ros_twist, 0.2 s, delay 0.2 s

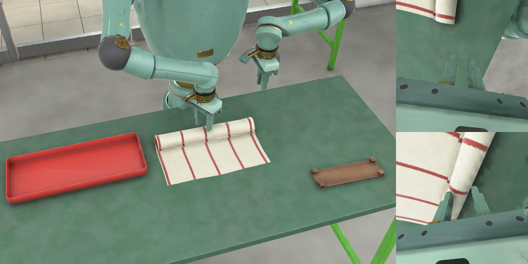R 352 -89 53, 0 -1 -100, -89 -45 0, 36. L 325 133 139, -1 0 -100, -99 10 1, 20. Base. Camera 1360 -515 1104, -66 27 -70, 37 93 0

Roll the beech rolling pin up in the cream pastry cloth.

right_twist: {linear: {x: 0.140, y: -0.017, z: 0.005}, angular: {x: 0.00, y: 0.00, z: 0.00}}
right_gripper: {position: 0.036}
left_twist: {linear: {x: 0.000, y: 0.000, z: 0.000}, angular: {x: 0.00, y: 0.00, z: 0.00}}
left_gripper: {position: 0.020}
cmd_vel: {linear: {x: 0.000, y: 0.000}, angular: {z: 0.00}}
